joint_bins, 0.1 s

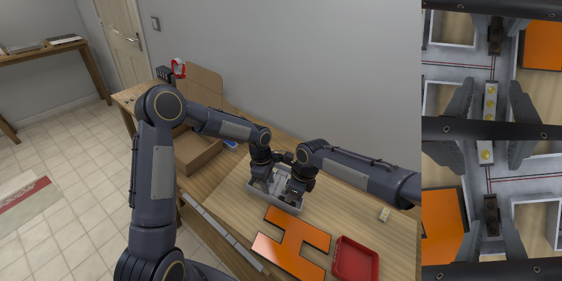R joints -13 50 22 85 -38 64 -39, 491 -3 59, 0 0 -100, 100 0 0, 25. L joints 10 41 26 95 -20 48 -66, 492 76 60, 0 -37 -93, -100 0 0, 44. Torso joints 508. Base. Camera 43 45 666, 61 39 -69, 53 -85 0

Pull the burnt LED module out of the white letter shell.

128 130 127 129 127 125 129 58 128 128 128 128 128 127 128 102 128 128 128 128
